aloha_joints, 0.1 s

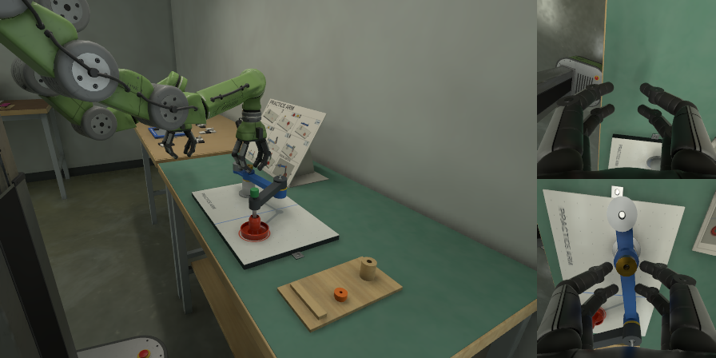R joints -33 40 10 51 135 127 150, 560 110 122, 0 0 -100, 96 30 0, 37, tips 18 -26 147, 18 27 147, -18 20 145, -18 -20 145. L joints 34 -24 50 88 118 149 -78, 353 386 99, -1 1 -100, 95 30 -1, 36, tips 18 26 146, 18 -26 146, -18 -26 147, -18 26 147. Torso joints 819. Base. Camera 311 -795 461, 30 88 -38, 95 -31 2
[0.599, -0.426, 0.868, 1.533, 2.067, 2.602, -1.364, 0.28, 0.018, 0.026, 0.146, 0.018, -0.026, 0.146, -0.018, -0.026, 0.147, -0.018, 0.026, 0.147, -0.569, 0.701, 0.182, 0.894, 2.357, 2.218, 2.623, 0.29, 0.018, -0.026, 0.147, 0.018, 0.027, 0.147, -0.018, 0.020, 0.145, -0.018, -0.020, 0.145, 0.819, 0.000, 0.000, 0.000]

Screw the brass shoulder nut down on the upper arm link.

[0.599, -0.426, 0.868, 1.532, 2.067, 2.602, -1.363, 0.28, 0.018, 0.025, 0.146, 0.018, -0.026, 0.146, -0.018, -0.025, 0.146, -0.018, 0.025, 0.147, -0.569, 0.736, 0.206, 0.822, 2.367, 2.201, 2.189, 0.30, 0.018, -0.027, 0.147, 0.018, 0.027, 0.146, -0.018, 0.027, 0.147, -0.018, -0.026, 0.146, 0.819, 0.000, 0.000, 0.000]
